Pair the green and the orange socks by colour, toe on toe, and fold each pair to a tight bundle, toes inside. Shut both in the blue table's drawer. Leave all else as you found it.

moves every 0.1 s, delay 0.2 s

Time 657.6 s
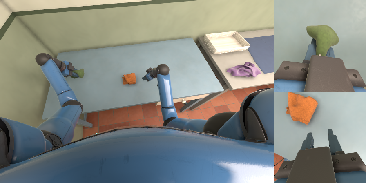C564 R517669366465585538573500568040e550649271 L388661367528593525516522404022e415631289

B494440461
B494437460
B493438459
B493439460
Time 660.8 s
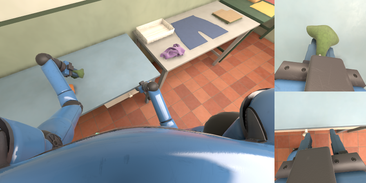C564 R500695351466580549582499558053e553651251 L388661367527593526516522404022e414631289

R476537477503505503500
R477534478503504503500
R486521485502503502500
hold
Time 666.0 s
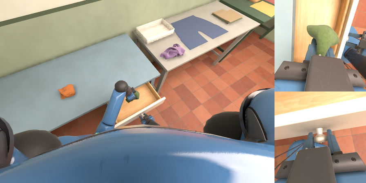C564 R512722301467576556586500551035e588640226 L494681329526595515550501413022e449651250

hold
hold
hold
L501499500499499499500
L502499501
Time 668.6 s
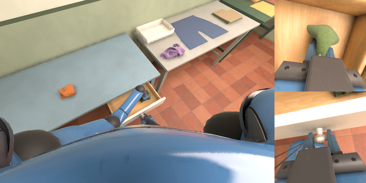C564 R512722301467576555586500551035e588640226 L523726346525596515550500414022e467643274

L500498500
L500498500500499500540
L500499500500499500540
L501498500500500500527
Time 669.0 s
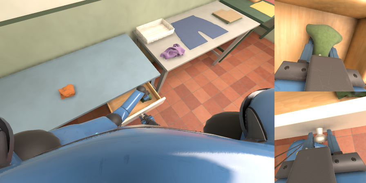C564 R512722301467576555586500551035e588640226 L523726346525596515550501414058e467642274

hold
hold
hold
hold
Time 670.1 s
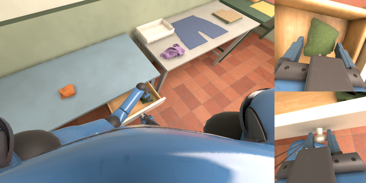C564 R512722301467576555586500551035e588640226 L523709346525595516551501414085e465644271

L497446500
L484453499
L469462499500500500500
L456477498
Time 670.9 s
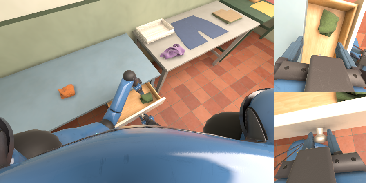C564 R512722301467576555586501551035e588640225 L495679345526595515551500414089e455647266

L445498499
L444498498
L444498498
L445498498
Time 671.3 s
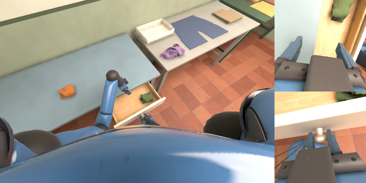C564 R512722301467576555586501551035e588640225 L474678345526595515551500414092e448649261

L445498498
L445498498
L445498499
L444498499
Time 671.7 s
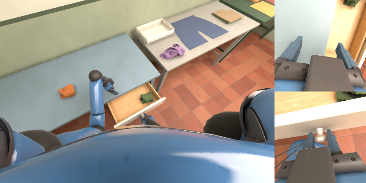C564 R512722301467576555586501551035e588640225 L450677344526595515551500414092e444649261

L444497498
L445497498
L444497499
L444498498
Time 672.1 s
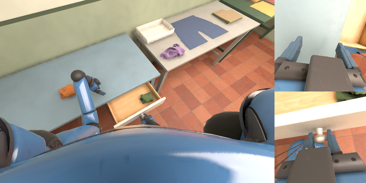C564 R512722301467576555586501551035e588640225 L422676344526595515551500414092e437648265

L445498498
L445497498
L445497498
L445497499
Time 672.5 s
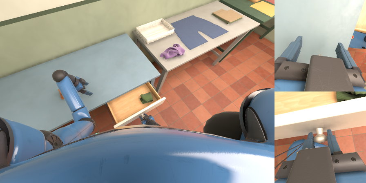C564 R512722301467576555586501551035e588640225 L401676343526595515551500414092e427644271

L445497499500499501500
L445497498
L445497498
R502500500 L445497499
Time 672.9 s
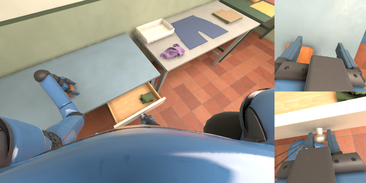C564 R512722301467576555586501551035e588640225 L373674342526595515551500414092e414638276

L445497499
L445496498
L449496498
L469498499
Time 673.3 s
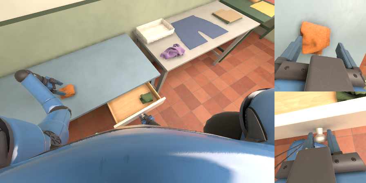C564 R512722301467576555586501551035e588640225 L352674342526595515551500414092e398626282

L490499500
hold
hold
hold
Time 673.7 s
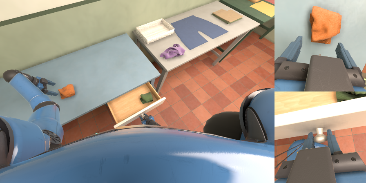C564 R512722301467576555586501551035e588640225 L343673341525596515551500414092e392620284

hold
L501500501
hold
hold
hold
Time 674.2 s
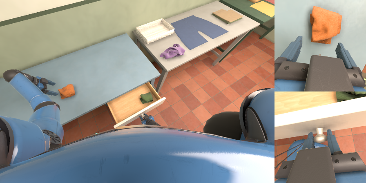C564 R512722301467576555586501551035e588640225 L344673342525596515551500414092e392621284

L518512508
L533525515
L529532512
L516531507
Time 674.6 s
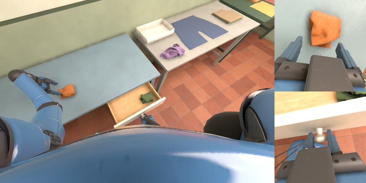C564 R512722301467576555586501551035e588640225 L352680346525596515551500414092e397624284

L507532503
L502530500500500500484
L501518500
L501507500500500500490
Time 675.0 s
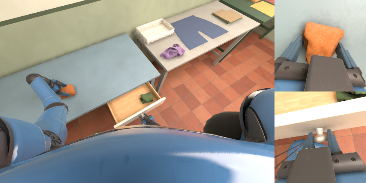C564 R512722301467577555586501551035e588640225 L355693347525596515551500414092e399625285

L501507501501500500490
L501507501501500500490
L502507502502500501490
L502507502502500501490
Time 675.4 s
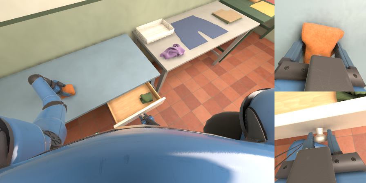C564 R512722301467576555586501551035e587640226 L355693347526596514551498414080e397624286

L502506502502500501490
L502506502502500501490
L502506502501500500490
L502506502501500500490
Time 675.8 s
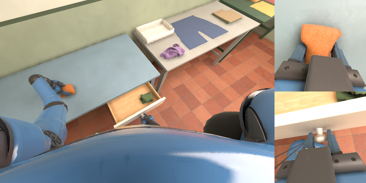C564 R512722301467576555586501551035e587640226 L355693347525596514551499414061e398625286

L501506503502500501490
L501506502502500501490
L501507501501499500490
L501507501501499500490
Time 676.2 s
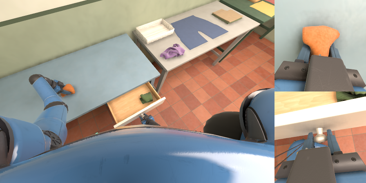C564 R512722301467576555586501551035e587640226 L356693348525596515551499414036e399625286

L501507501501500500490
L501507501501501500490
L500507501501500500490
L500507501501500500490
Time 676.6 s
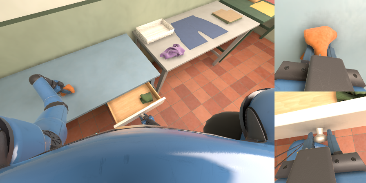C564 R512722301467576555586501551035e587640226 L356693348525596515551500414026e398625286

L500501501501500500490
L500481500500500500490
L500459499500500500490
L506448496501500500490
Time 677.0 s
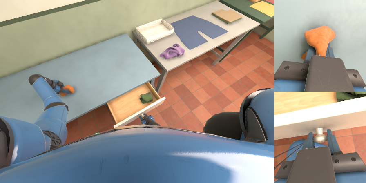C564 R513721301467576555586501551035e589640225 L356687347525596515552500414020e400626284

L516453492500500500490
L532475488500501500500
L546497486
L552509484
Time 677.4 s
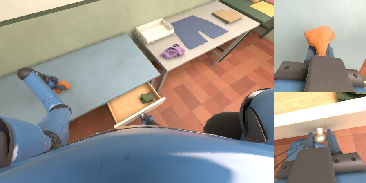C564 R512722301467576555586501551035e588640225 L365672343525596516551501414019e405632281

L553512484
L553511484
L553509484
L553507483
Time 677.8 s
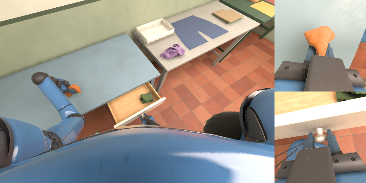C564 R512722301467577555586501551035e588640225 L385677337525596516551501414019e421643270

L552506483
L553505484
L553503484
L553502484
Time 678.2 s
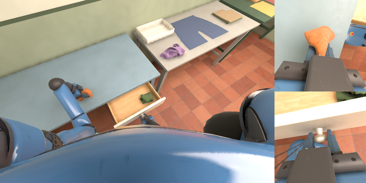C564 R512722301467577555586501551035e588640225 L409680330525596516551501414019e436649258

L553502484
L553501484
L552500484500501499500
L553500484
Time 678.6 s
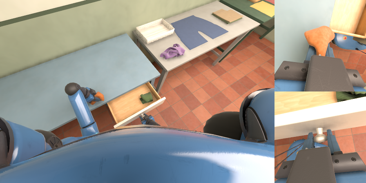C564 R512722301467577555586501551035e588640225 L432680323525596515551501414019e445651244

L553501485
L552504485
L548510486
L535527489
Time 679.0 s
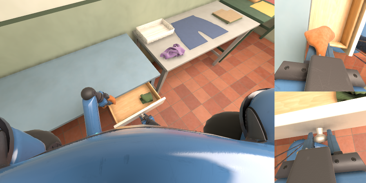C564 R512722301467577555586501551035e588640225 L457682315525596515551500414019e447650232

L522543495
L513551500
L512551505
L520541512
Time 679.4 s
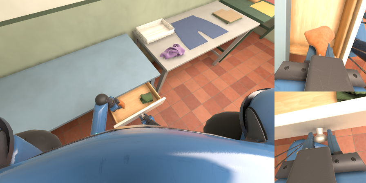C564 R512722301467577555586501551035e588640225 L466698313526595515551500414019e444649225

L530531518
L535525522
L536522522
L531522519
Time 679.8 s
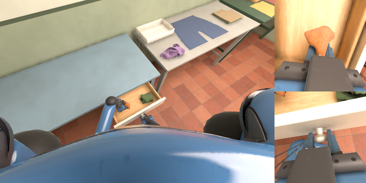C564 R512722301467577555586500551035e588640225 L480714321525596515551500414019e444651234

L524523515
L517523511
L511521507500500500521
L505512503
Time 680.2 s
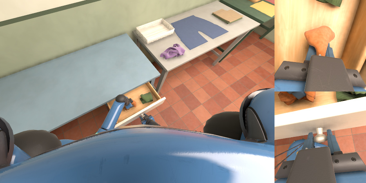C564 R512722301467577555586500551035e588640225 L489723326526595515551500414019e447651244

L502502501500500500540
L501499500500501500540
L500499500500501500540
L500498500500500500540
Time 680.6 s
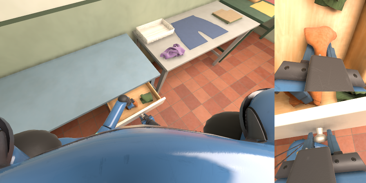C564 R512722301467577555586500551035e588640226 L490726327526596515551500414043e447651246

L500498500500500500528
hold
hold
hold
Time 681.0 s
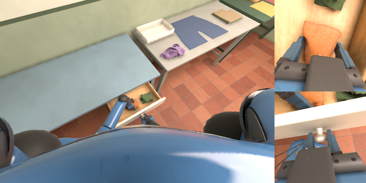C564 R512722301467577555586500551035e588640225 L490726327526596515550500414085e447651246

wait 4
L500496499
L500478499
L501459500500500500503
L501450501
L500449500500500500504
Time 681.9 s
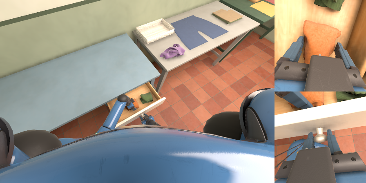C564 R512722301467577555586501551035e588640225 L490716327526595515550500414085e447651244

L500449500
L501450500499500500505
L501450501
L501453501500500500500
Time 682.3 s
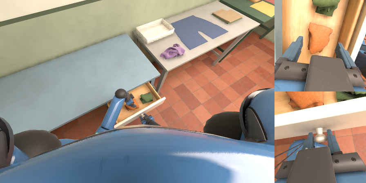C564 R512722301467576555586501551035e588640225 L490694327526595515551500414090e447651245

L500471500
L500490500
hold
hold
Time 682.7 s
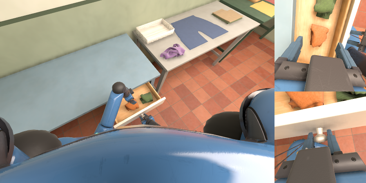C564 R512722301467576555586501551035e588640225 L490681327526595515551500414090e448651248

L505505502497493497497
L510510504494487494495
L511512505493485493500
L511511505493484492500
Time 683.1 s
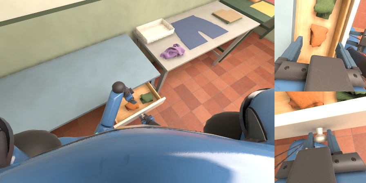C564 R512722301467577555586500551035e588640225 L492682328528595514557496418090e448651249

L511511505494484492497
L510511505494484492494
L510511505493484492500
L511511505493485493500
